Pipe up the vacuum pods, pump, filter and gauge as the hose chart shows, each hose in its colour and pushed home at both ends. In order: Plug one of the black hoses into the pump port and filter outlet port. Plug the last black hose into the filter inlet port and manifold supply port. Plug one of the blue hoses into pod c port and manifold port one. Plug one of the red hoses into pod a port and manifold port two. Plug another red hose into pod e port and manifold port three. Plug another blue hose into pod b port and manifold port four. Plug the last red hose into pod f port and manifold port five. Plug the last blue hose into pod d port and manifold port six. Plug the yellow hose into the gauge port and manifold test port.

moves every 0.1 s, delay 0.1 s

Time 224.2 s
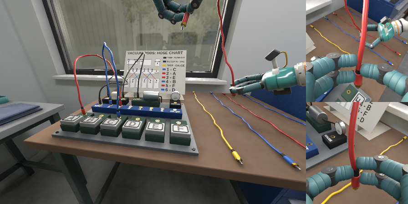C523 R572524346446543572573482566002t500488629i512506630m488509631e622516234 L519478324574555538547496412002t500512629i512494632m488492630e415486283 E500523

R450488509497484500500 L462538500506492497500
R450488510497484501500 L462537500507491496500
R450490509497485501500 L464535499506492496500
R450492509498488502500 L478522499504495498500
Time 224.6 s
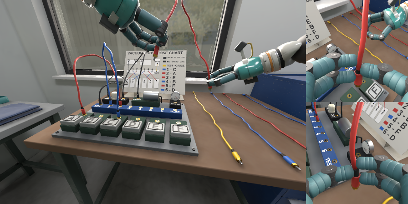C523 R550519350430546555554485583002t500488629i512506630m488509631e614513250 L503493324572547551557502418002t500512629i512494632m488492630e399501271 E500523

R450495508499491503500e469502526 L493507500
R450500507500495504500e469507520
R449503507501498505500e471510515
R449506506501501506500e471513511
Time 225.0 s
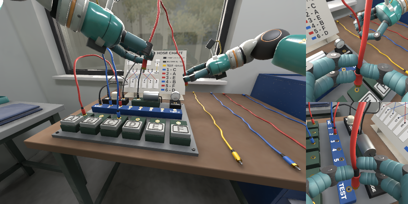C523 R528517353421544543543489590002t500488629i512506630m488509631e601514262 L497499324570543556561503421002t500512629i512494632m488492630e393506264 E500523

R448506506502503507500
R449506505502503507500
R449507505502503507500
R449507506503503507500
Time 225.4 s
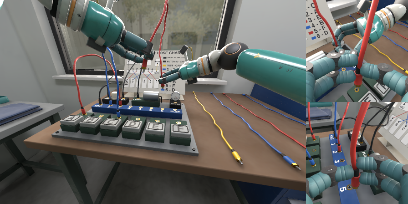C523 R505519356418535545546491589002t500488629i512506630m488509631e588519266 L497499324570543556561503421002t500512629i512494632m488492630e394506265 E500523

R450509506502503507500
R455511505502503506500
R462514505502503505500
R470517505501502504500 Lt500490495i500510494m500507496
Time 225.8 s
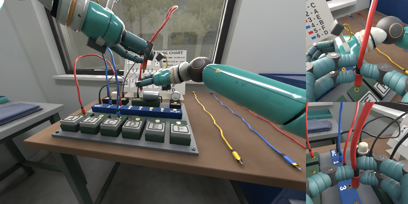C523 R484523359417525550550493587002t500488629i512506630m488509631e573523268 L497499324570544556561503421002t500512629i512494632m488492630e394506265 E500523

R477521504501501502500 Lt500493497i500508496m500504498
R485525504501501501500 Lt500495497i500507496m500503498
R491526504
R496517503 Lt500494497m500504498
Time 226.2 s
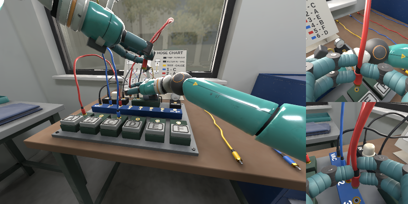C523 R474532361417521551551494586002t500488629i512506630m488509631e563525268 L497499324570544556561503421003t500512630i512494632m488491630e394506265 E500523

R498506501
hold
Lt500493497m500505498
Li500508495
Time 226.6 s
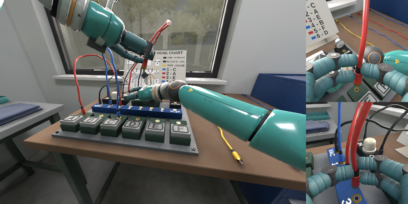C523 R472536362417521552552494585002t500488629i512506630m488509631e560526268 L497499324570544556561503421003t500513630i512494632m488491630e394506265 E500523

Lt500493496
Lm500505497
hold
Lt500492496
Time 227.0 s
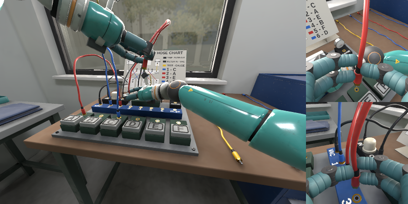C523 R472536362417521552552494585002t500489629i512506630m488509631e560525268 L497499324570544556561503421003t500513630i512494632m488491631e394506265 E500523

hold
Lm500506497
Li500509495
hold
Lt500492495
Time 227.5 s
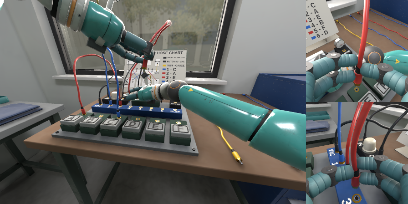C523 R472536362417521552552494585002t500489629i512506630m488509631e560525268 L497499324570544556561503421003t500512630i512494632m488491631e394506265 E500523

R501503500500500497500 Lt500491495i500509494
R502508500500499493500e501496503
R501509500500499493500e499496503 Lm500507496
R500508500500499495500e499498501 Li500510494
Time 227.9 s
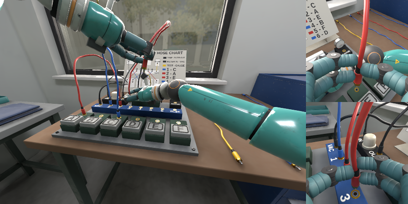C523 R473538362418526551551491586002t500489629i512506630m488509631e560525268 L497499324570543556561503421003t500512630i512494632m488491631e394506265 E500523

R500508500
R500508500 Lt500490494
R500505500
R500502500
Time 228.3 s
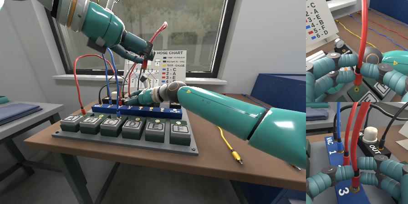C523 R473542362419528551550489586002t500489629i512506630m488509631e560525268 L497499324570544556561503421003t500512630i512494632m488491631e394506264 E500523

Lm500508496
hold
Li500511493
Rt500511493i500492495m500489494 Lt500489493m500508495
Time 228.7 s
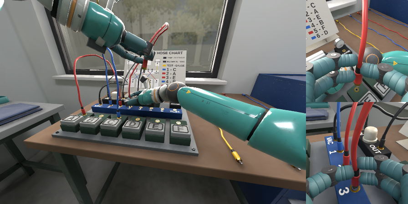C523 R473542362419528551550489586002t500489629i512506630m488509631e559525268 L497499324570544556561503421003t500512630i512494632m488491631e394506265 E500523

R500504500499500499500t500513492i500490494m500488493
R501508500499500498500
R501511500499500498500 Li500512493
R501514500 Lm500509495
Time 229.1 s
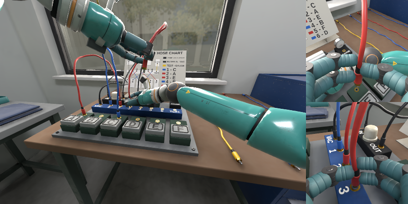C523 R473543362419530551550489586001t500489628i512506629m488509631e559525269 L497499324570544556561503421003t500512629i512494632m488491630e394506265 E500523

R501516500
R501518500
R501517500
hold
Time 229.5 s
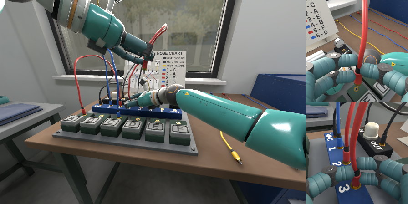C523 R472545362419530551550489586001t500489628i512506629m488509630e558525269 L497499324570544556561503421002t500512629i512494632m488491630e394506265 E500523

R503511500
R502507500
R502506500
hold
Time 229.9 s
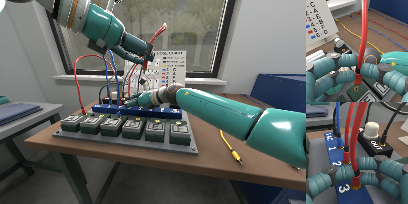C523 R472544362419530550550490586001t500489628i512506629m488509630e558524269 L497499324570544556561503421002t500512629i512494632m488491630e394506265 E500523

hold
hold
R501503500
R501499500
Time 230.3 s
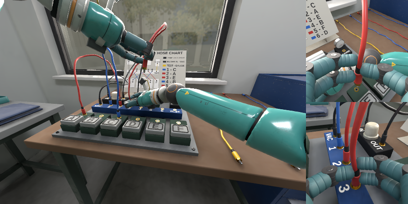C523 R472544362419530550550490586001t500489628i512506630m488509630e559524269 L497499324570544556561503421002t500512629i512494632m488491630e394506265 E500523

hold
R500499500
Rt500508495i500496497m500493496
Rt500498499i500505499m500503498
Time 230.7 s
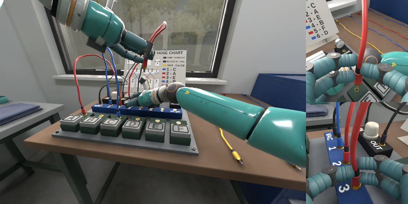C523 R472544362419531550550490586001t500489628i512506630m488509630e559524269 L497499324570543556561503421003t500512629i512494632m488491630e394506265 E500523

Rt500492502i500512501m500509500
Rt500491502i500512501m500510500
Rt500492501
Rt500497500
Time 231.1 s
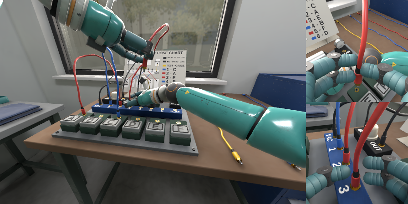C523 R472543362419531550550489586018t500482630i512517630m488517630e559524269 L497499324570543556561503421002t500512629i512494633m488491630e394506265 E500523

Ri500501500m500501500
hold
hold
hold
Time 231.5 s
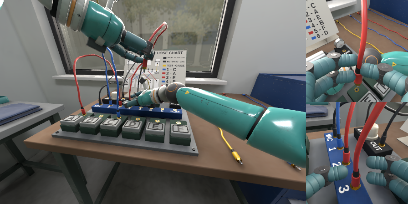C523 R472544362419531550550489586022t500480630i512519631m488519630e559524269 L497499324570543556561503421002t500512629i512494633m488491630e394506265 E500523

hold
hold
R500502499
hold
hold
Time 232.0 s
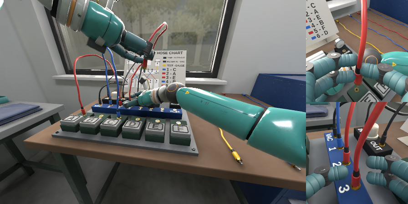C523 R473544362419531550550490586022t500480630i512519631m488519630e559524269 L497499324570543556561503421002t500512629i512494633m488491630e394506265 E500523

hold
R512495493
R524490486
R531485482
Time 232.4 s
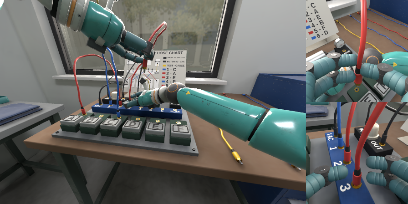C523 R474543360419531550550490586022t500480630i512519631m488519630e562525268 L497499324570543556561503421002t500512629i512494633m488491630e394506264 E500523

R530480481499500500500e534507487
R532477483498500500500e533504488
R533475484496500499500t500504500i500496500m500496500e533498491
R535476486493500497500t500504498i500497499m500498499e532492495
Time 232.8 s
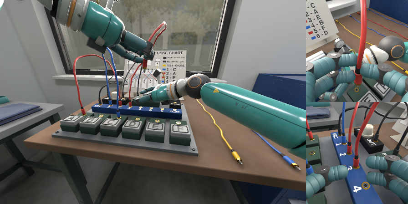C523 R488535352420531550550491586022t500480630i512519631m488519630e577528263 L497499324571543556561503421002t500512629i512494633m488491630e394506265 E500523

R537477487491501496500t500503500i500497500m500497500e532486498 L501503501
R538482489487501495500t500503498i500497499m500497499e530482502 L504521504501499496500
R539484492485501494500t500507496i500494497m500494497 L508538507503498493500
R539487493483501494500t500501500i500498500m500499500 L509546509504498492500
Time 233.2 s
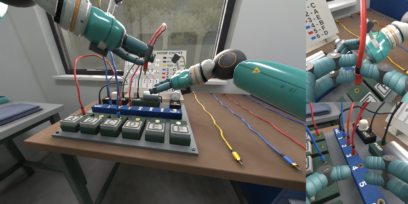C523 R503525346422542547551499586015t500484629i512516630m488516630e591523261 L498502325571541557561502421002t500512629i512494633m488491630e394509263 E500523

R540486494483501494500t500504499i500495499m500496499 L510544509505498492500
R541487493482501493500t500496503i500503502m500502502 L509543507504498493500
R540488494482501493500 L509539506503499494500
R540488494483501493500 L507535506502499496500
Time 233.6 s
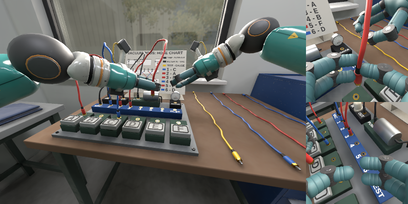C523 R521520343428560535554516583008t500487628i512512629m488513629e601512264 L502520329574530561564500423002t500512629i512494633m488491630e399524254 E500523

R540488494483501493500 L506532506501499498500
R539489493484502493500 L506529505
R537492493485504493500 L505526504
R534497494486507493500e507485501 L504515502
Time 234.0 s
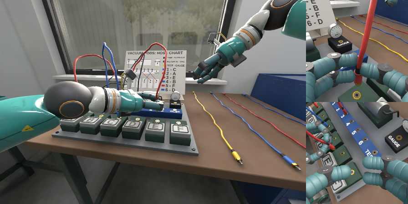C523 R538515340436574521559530575014t500484629i512515631m488515630e607500266 L505534331574526562564499423002t500512629i512494633m488491630e403531249 E500523

R533501494488509492500 L501504501
R531505494490511491500
R529508494492512490500
R528511494493513490500
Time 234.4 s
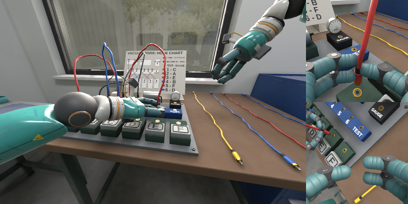C523 R553516337446583514571536560014t500484629i512515631m488515630e611495265 L506538332574526562564499423002t500512629i512494633m488491630e405532249 E500523

R529511495493514490500
R528511495493514490500
R528511494493515490500
R527512494493515490500
